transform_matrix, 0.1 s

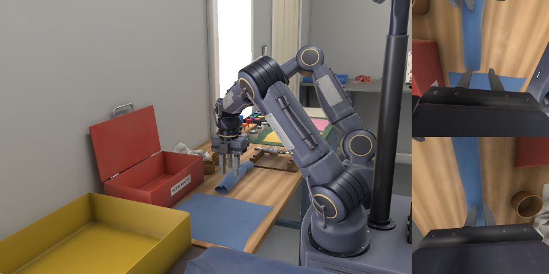R 487 -130 51, 0 0 -100, 100 0 0, 16. L 445 0 77, 0 0 -100, -100 0 0, 38. Camera -61 1112 560, 45 -85 -28, -89 -46 -4
right matrix: -0.003 1.000 -0.003 0.487 1.000 0.003 0.002 -0.130 0.002 -0.003 -1.000 0.051; gripper: 0.016
left matrix: 0.002 -1.000 -0.004 0.445 -1.000 -0.002 0.003 0.000 -0.003 0.004 -1.000 0.077; gripper: 0.038

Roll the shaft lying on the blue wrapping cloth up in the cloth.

right matrix: -0.003 1.000 -0.002 0.496 1.000 0.003 0.002 -0.130 0.002 -0.002 -1.000 0.048
left matrix: 0.001 -1.000 -0.003 0.445 -1.000 -0.001 0.002 0.000 -0.002 0.003 -1.000 0.077
